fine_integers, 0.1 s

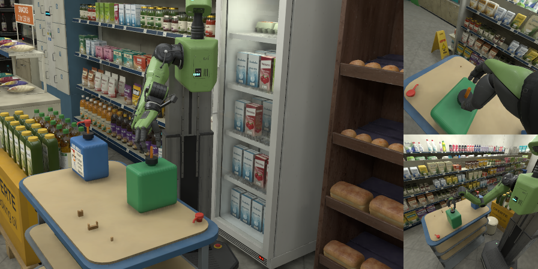R 565 -319 247, 20 15 -97, 57 -82 -1, 59, tips 14 9 125, 24 83 126, 6 83 125, -10 40 65. Base. Camera 2186 -602 801, -92 27 -29, 28 96 2
56532,-31895,24729,-28957,-9124,-3563,5874,1442,947,12466,2392,8332,12556,631,8311,12507,-982,4048,6548,0,0,0

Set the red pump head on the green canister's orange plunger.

56415,-31864,26503,-28993,-9008,-3439,5859,1534,1007,12441,2401,8353,12557,634,8340,12508,-984,4029,6628,3,0,3
